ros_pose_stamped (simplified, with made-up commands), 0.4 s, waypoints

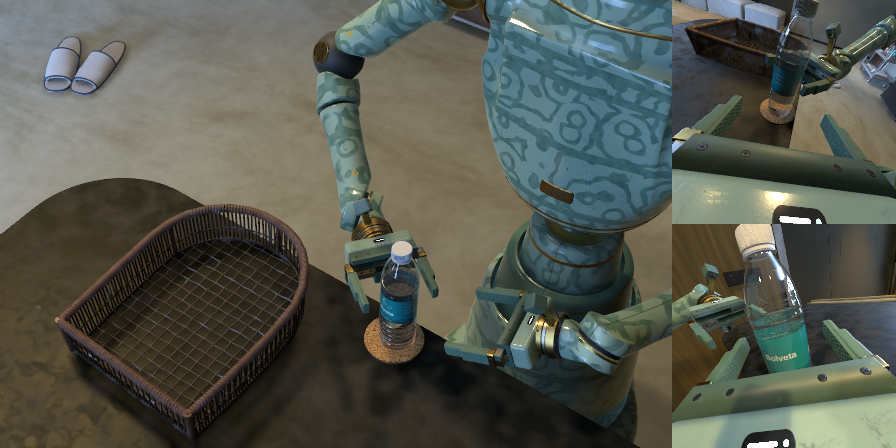R 439 -119 868, 63 77 7, 77 -63 0, 103. L 423 -1 874, 12 -94 -32, -99 -13 0, 110. Camera 1366 423 2164, -56 -40 -73, -58 82 -1
right_pose: {position: {x: 0.4389, y: -0.1187, z: 0.8681}, orientation: {x: -0.615, y: -0.290, z: -0.662, w: 0.315}}
right_gripper: {position: 0.1029}
left_pose: {position: {x: 0.4231, y: -0.0009, z: 0.8744}, orientation: {x: 0.609, y: -0.536, z: 0.438, w: 0.386}}
left_gripper: {position: 0.1100}

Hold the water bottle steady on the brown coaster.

right_pose: {position: {x: 0.4351, y: -0.1232, z: 0.9115}, orientation: {x: -0.737, y: -0.351, z: -0.521, w: 0.250}}
left_pose: {position: {x: 0.4296, y: -0.0463, z: 0.8641}, orientation: {x: 0.609, y: -0.537, z: 0.439, w: 0.386}}
